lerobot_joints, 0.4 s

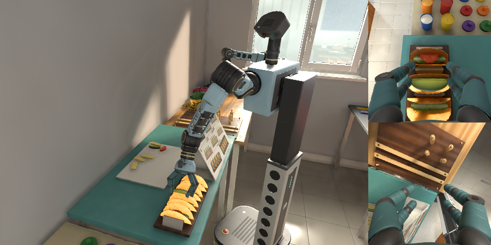R joints 91 52 -81 107 -86 99 8, 454 -199 1147, 0 0 -100, -67 -74 0, 53, tips 19 -35 131, 19 35 131, -19 35 131, -19 -35 131. L joints 38 124 -104 119 -136 45 54, 61 640 952, -22 49 -84, 91 41 0, 57, tips 19 39 131, 19 -34 131, -19 -43 131, -19 44 131. Torso joints 823. Base. Camera -494 1212 1629, 62 -66 -42, -72 -69 1
{"right_j1.pos": 90.9, "right_j2.pos": 51.7, "right_j3.pos": -80.9, "right_j4.pos": 107.4, "right_j5.pos": -86.4, "right_j6.pos": 98.9, "right_j7.pos": 8.1, "right_grip.pos": 48, "right_thumb_x.pos": 18.6, "right_thumb_y.pos": -35.0, "right_thumb_z.pos": 131.0, "right_index_x.pos": 18.6, "right_index_y.pos": 34.7, "right_index_z.pos": 131.1, "right_middle_x.pos": -18.6, "right_middle_y.pos": 34.6, "right_middle_z.pos": 131.0, "right_ring_x.pos": -18.6, "right_ring_y.pos": -35.1, "right_ring_z.pos": 131.2, "left_j1.pos": 37.5, "left_j2.pos": 124.5, "left_j3.pos": -104.1, "left_j4.pos": 119.0, "left_j5.pos": -136.3, "left_j6.pos": 45.2, "left_j7.pos": 53.7, "left_grip.pos": 51, "left_thumb_x.pos": 18.6, "left_thumb_y.pos": 39.0, "left_thumb_z.pos": 131.3, "left_index_x.pos": 18.6, "left_index_y.pos": -34.3, "left_index_z.pos": 131.2, "left_middle_x.pos": -18.6, "left_middle_y.pos": -43.1, "left_middle_z.pos": 131.0, "left_ring_x.pos": -18.6, "left_ring_y.pos": 43.5, "left_ring_z.pos": 130.7, "t1.pos": 822.6, "forward.pos": 0.0, "left.pos": 0.0, "turn_left.pos": 0.0}

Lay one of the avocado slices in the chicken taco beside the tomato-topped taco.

{"right_j1.pos": 90.9, "right_j2.pos": 51.7, "right_j3.pos": -80.9, "right_j4.pos": 107.4, "right_j5.pos": -86.4, "right_j6.pos": 98.9, "right_j7.pos": 8.1, "right_grip.pos": 48, "right_thumb_x.pos": 18.6, "right_thumb_y.pos": -35.3, "right_thumb_z.pos": 131.0, "right_index_x.pos": 18.6, "right_index_y.pos": 34.6, "right_index_z.pos": 131.1, "right_middle_x.pos": -18.6, "right_middle_y.pos": 34.5, "right_middle_z.pos": 131.1, "right_ring_x.pos": -18.6, "right_ring_y.pos": -35.4, "right_ring_z.pos": 131.2, "left_j1.pos": 38.5, "left_j2.pos": 119.8, "left_j3.pos": -107.1, "left_j4.pos": 115.6, "left_j5.pos": -139.1, "left_j6.pos": 44.7, "left_j7.pos": 57.3, "left_grip.pos": 51, "left_thumb_x.pos": 18.6, "left_thumb_y.pos": 38.9, "left_thumb_z.pos": 131.3, "left_index_x.pos": 18.6, "left_index_y.pos": -34.0, "left_index_z.pos": 131.2, "left_middle_x.pos": -18.6, "left_middle_y.pos": -38.3, "left_middle_z.pos": 131.1, "left_ring_x.pos": -18.6, "left_ring_y.pos": 38.9, "left_ring_z.pos": 130.9, "t1.pos": 822.6, "forward.pos": -0.1, "left.pos": 0.2, "turn_left.pos": 0.0}
